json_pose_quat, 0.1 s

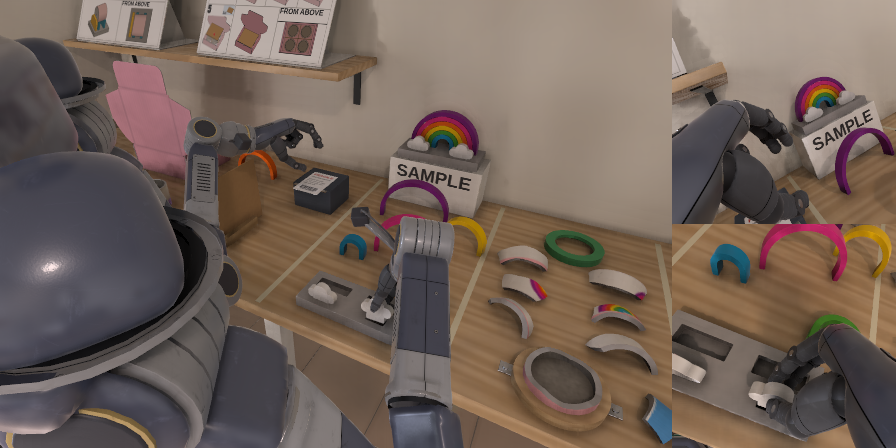R 459 -5 61, -32 24 -92, 89 42 -20, 8, tips 15 32 124, 24 55 125, 6 56 125, -10 43 56, -22 42 51. L 520 339 212, 66 -21 -73, -75 -17 -63, 48, tips 15 -15 124, 24 -78 125, 6 -79 125, -10 -40 66, -21 -39 59. Base. Camera 101 -403 576, 46 70 -55, 83 -56 -1
{"right": {"position": [0.459, -0.005, 0.061], "rotation": [0.204, -0.540, -0.816, -0.012], "gripper": 0.008, "thumb": [0.015, 0.032, 0.124], "index": [0.024, 0.055, 0.125], "middle": [0.006, 0.056, 0.125], "ring": [-0.010, 0.043, 0.056], "little": [-0.022, 0.042, 0.051]}, "left": {"position": [0.520, 0.339, 0.212], "rotation": [0.155, -0.688, 0.625, -0.336], "gripper": 0.048, "thumb": [0.015, -0.015, 0.124], "index": [0.024, -0.078, 0.125], "middle": [0.006, -0.079, 0.125], "ring": [-0.010, -0.040, 0.066], "little": [-0.021, -0.039, 0.059]}, "base": [0.000, 0.000, 0.000]}

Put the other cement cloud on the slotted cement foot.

{"right": {"position": [0.456, -0.006, 0.055], "rotation": [0.198, -0.530, -0.823, -0.049], "gripper": 0.000, "thumb": [0.018, 0.054, 0.116], "index": [0.021, 0.041, 0.119], "middle": [0.005, 0.046, 0.120], "little": [-0.021, 0.041, 0.051]}, "left": {"middle": [0.006, -0.078, 0.125], "little": [-0.022, -0.039, 0.059]}}
